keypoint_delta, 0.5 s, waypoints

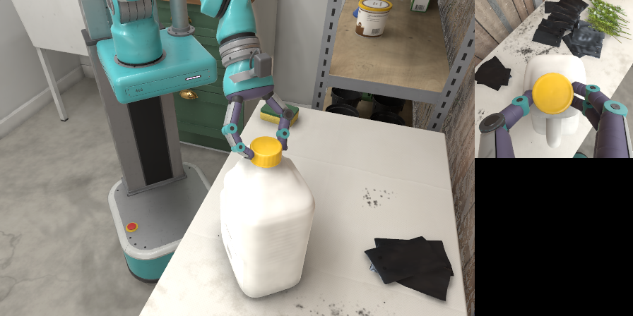R 38 341 416, 24 76 -60, -93 0 -36, 39, tips 0 -28 122, 10 26 122, -10 24 121. Camera 606, 0 66 75, 100 0 0

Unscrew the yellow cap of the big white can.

R497507496495502502524501506t500532488i500476493m500480495
